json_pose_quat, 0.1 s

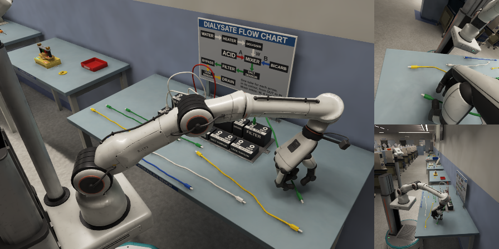R 639 -329 43, 19 -17 -97, -88 40 -24, 9, tips 24 45 155, 25 89 157, 9 61 106, -14 57 94, -30 55 85. Base. Camera -60 -737 836, 44 69 -57, 82 -57 -5
{"arm": {"position": [0.639, -0.329, 0.043], "rotation": [0.033, -0.534, 0.836, -0.123], "gripper": 0.009, "thumb": [0.024, 0.045, 0.155], "index": [0.025, 0.089, 0.157], "middle": [0.009, 0.061, 0.106], "ring": [-0.014, 0.057, 0.094], "little": [-0.030, 0.055, 0.085]}, "base": [0.000, 0.000, 0.000]}

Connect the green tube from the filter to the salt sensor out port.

{"arm": {"position": [0.642, -0.323, 0.029], "rotation": [0.034, -0.535, 0.835, -0.123], "index": [0.025, 0.089, 0.156]}}
